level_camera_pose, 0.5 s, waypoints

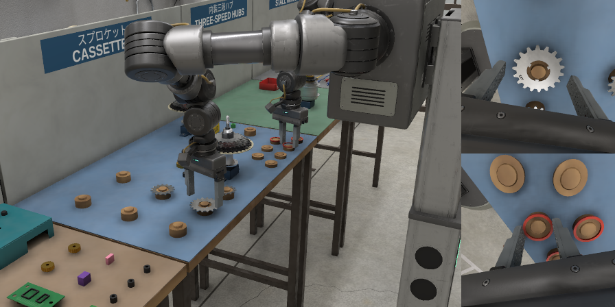R 190 621 1613, 0 100 0, -74 0 67, 40. L -69 602 1183, 0 100 0, -74 0 67, 89. Base. Camera 648, 0 38 93, 100 0 0
R548655653500600500426500567040 L483650546500600500426500567089 B500500500

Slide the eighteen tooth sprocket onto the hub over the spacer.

R535634641500600500425500566000 L483650546500600500425500566089
